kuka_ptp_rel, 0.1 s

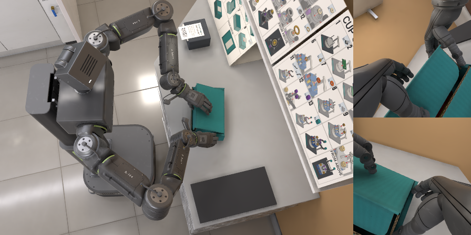R joints 100 45 -122 121 36 -49 117, 498 -93 83, 3 38 -93, 99 -11 -1, 76, tips 13 -5 104, 17 84 105, 4 83 105, -11 83 102, -23 83 88. L joints 83 39 -103 126 17 -60 83, 483 11 114, 30 -16 -94, -82 45 -34, 65, tips 12 -1 105, 17 -79 105, 3 -78 105, -10 -79 102, -22 -77 91. Torso joints 764. Base. Camera 377 -550 1534, 0 35 -94, 100 -3 -1

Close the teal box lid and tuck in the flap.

R: PTP_REL {A1 -0.03, A2 -0.01, A3 0.00, A4 0.02, A5 -0.07, A6 -0.03, A7 0.04}
R: GRIP(61.6)
L: PTP_REL {A1 -0.05, A2 0.01, A3 -0.44, A4 1.20, A5 -0.73, A6 -1.02, A7 0.85}
L: GRIP(61.4)
